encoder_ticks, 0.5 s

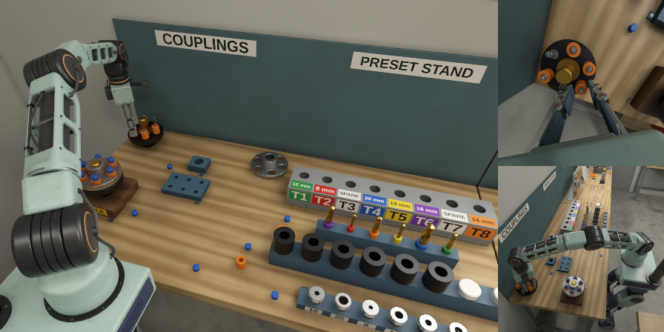R joints -34 62 -22 51 21 70 69, 639 276 93, 0 0 -100, -81 -59 0, 34. Torso joints 405. Base. Camera -225 -414 797, 72 21 -66, 28 -96 -1
1667,2754,1796,2626,2286,2848,2834,34,405,0,0,2048

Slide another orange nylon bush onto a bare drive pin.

1663,2625,1781,2782,2257,2818,2732,34,405,0,0,2048
